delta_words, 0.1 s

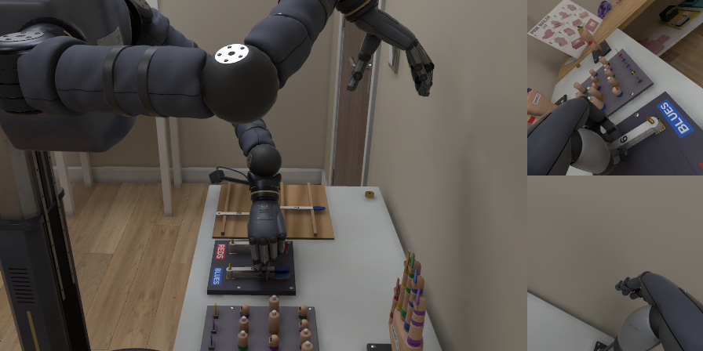R 213 274 889, 0 100 0, 100 0 -6, 96, tips 15 -12 123, 21 106 124, 4 106 125, -13 107 122, -28 104 102. L -7 667 901, 2 100 -9, 0 9 100, 2, tips 16 -34 124, 16 -59 125, 6 -44 71, -10 -41 63, -22 -40 57. Camera 699, 0 45 89, 100 0 0

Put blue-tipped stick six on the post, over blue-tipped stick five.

R right 0 tipaway 0 L right 1 down 2 close 2t501498499i500502499m500500500r500500500l500500500
